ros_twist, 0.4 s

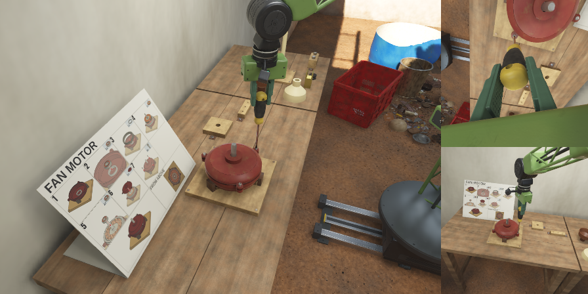R 960 -7 245, 0 0 -100, 100 -7 0, 32. Base. Camera 1228 705 728, -16 -74 -65, -98 21 0

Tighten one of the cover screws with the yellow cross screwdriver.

twist: {linear: {x: -0.001, y: 0.000, z: 0.000}, angular: {x: 0.00, y: 0.00, z: -1.53}}
gripper: {position: 0.000}
cmd_vel: {linear: {x: 0.000, y: 0.000}, angular: {z: 0.000}}
